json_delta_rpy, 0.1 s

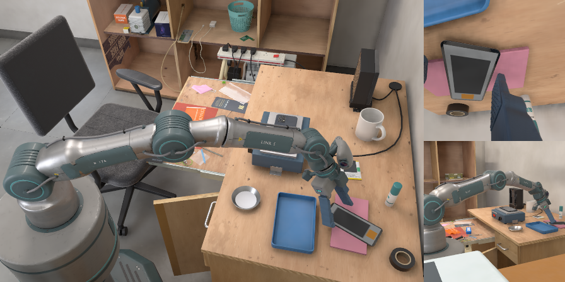R 806 -433 119, 33 -41 -85, 92 35 19, 84. Camera 171 -849 1115, 30 62 -72, 87 -49 -6

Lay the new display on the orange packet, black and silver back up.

{"arm": {"position": {"x": 0.1, "y": -0.4, "z": -3.9}}}
